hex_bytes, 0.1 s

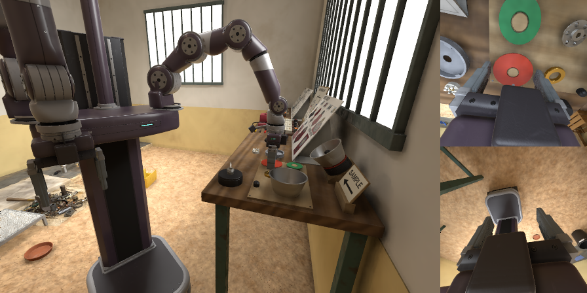R -315 229 382, 0 100 0, -77 0 -64, 94. L 211 305 737, 0 100 1, -33 0 -94, 94. Base. Camera 332, 0 31 95, 100 0 0

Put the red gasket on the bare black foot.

8008008008008008000008008008008008008006CF800800800
